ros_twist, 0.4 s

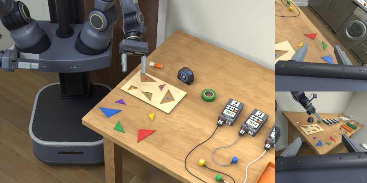R 451 -33 257, -11 98 -19, 89 18 41, 110. L 404 344 173, 89 2 -46, 18 -94 30, 71. Camera 1767 343 1434, -70 1 -71, 0 100 1

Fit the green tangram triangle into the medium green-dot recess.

right_twist: {linear: {x: 0.001, y: 0.001, z: 0.000}, angular: {x: 0.00, y: 0.00, z: 0.00}}
right_gripper: {position: 0.110}
left_twist: {linear: {x: 0.170, y: -0.074, z: -0.067}, angular: {x: -0.37, y: 0.43, z: -0.06}}
left_gripper: {position: 0.060}
